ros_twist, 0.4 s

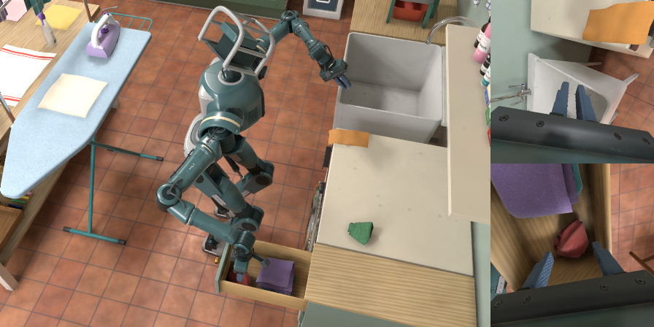R 215 -585 807, -4 -1 -100, 0 -100 1, 68. L 475 252 1029, 70 -3 -72, -72 2 -70, 14. Base. Camera 398 -1351 2458, -14 60 -79, 97 23 0

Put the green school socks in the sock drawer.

right_twist: {linear: {x: 0.017, y: 0.012, z: 0.090}, angular: {x: 0.00, y: 0.00, z: 0.00}}
right_gripper: {position: 0.068}
left_twist: {linear: {x: 0.000, y: 0.000, z: 0.000}, angular: {x: 0.00, y: 0.00, z: 0.00}}
left_gripper: {position: 0.014}
cmd_vel: {linear: {x: 0.000, y: 0.000}, angular: {z: 0.000}}
